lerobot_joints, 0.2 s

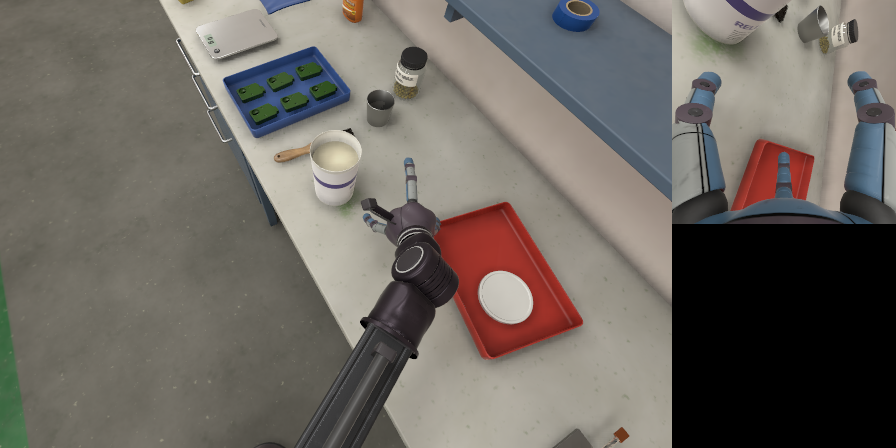R joints 63 133 162 34 -45 14, 544 -769 1005, 67 -46 -59, -22 -87 43, 142, tips 0 -82 147, 71 41 147, -71 41 146. Torso joints 669. Camera 321 -469 1607, 37 -23 -90, -49 -87 2
{"j1.pos": 63.3, "j2.pos": 133.0, "j3.pos": 161.6, "j4.pos": 33.7, "j5.pos": -44.8, "j6.pos": 14.5, "grip.pos": 100, "thumb_x.pos": 0.0, "thumb_y.pos": -81.6, "thumb_z.pos": 147.0, "index_x.pos": 71.5, "index_y.pos": 41.1, "index_z.pos": 146.6, "middle_x.pos": -71.3, "middle_y.pos": 41.0, "middle_z.pos": 146.4, "t1.pos": 669.4}

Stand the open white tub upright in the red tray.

{"j1.pos": 58.8, "j2.pos": 128.0, "j3.pos": 156.2, "j4.pos": 33.4, "j5.pos": -42.8, "j6.pos": 16.2, "grip.pos": 100, "thumb_x.pos": 0.0, "thumb_y.pos": -81.5, "thumb_z.pos": 147.1, "index_x.pos": 71.5, "index_y.pos": 41.0, "index_z.pos": 146.6, "middle_x.pos": -71.3, "middle_y.pos": 40.8, "middle_z.pos": 146.5, "t1.pos": 669.4}
